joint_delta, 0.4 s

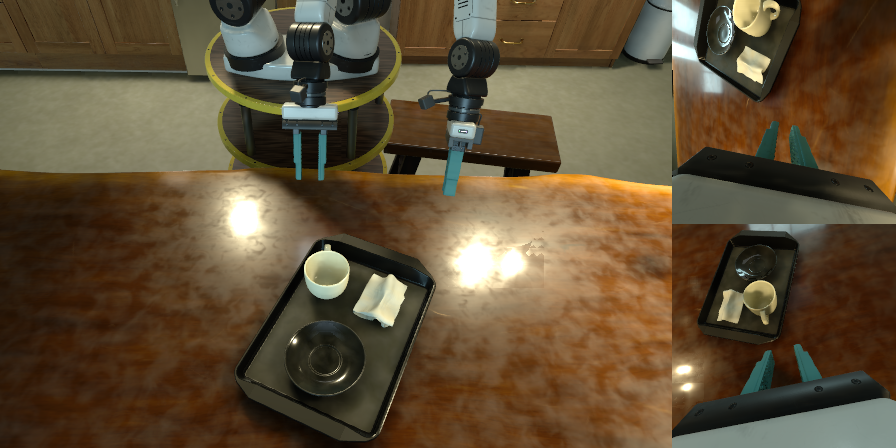R joints -74 46 -60 121 60 19 155, 584 43 159, 46 -1 -89, -2 -100 0, 36. L joints 41 26 19 116 2 13 50, 607 339 145, 46 -8 -88, -87 16 -47, 21. Camera 1364 93 874, -67 1 -75, -1 100 1

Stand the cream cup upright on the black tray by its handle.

done
